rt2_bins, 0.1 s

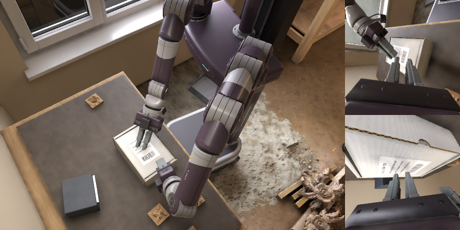R 478 201 120, 53 46 -71, -65 76 1, 16. L 452 322 168, -10 -80 -59, -13 60 -79, 18. Base. Camera 627 662 1115, -27 -45 -85, -90 44 4

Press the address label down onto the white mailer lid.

0 127 132 125 129 129 128 211 128 128 128 128 128 128 205 128 128 128
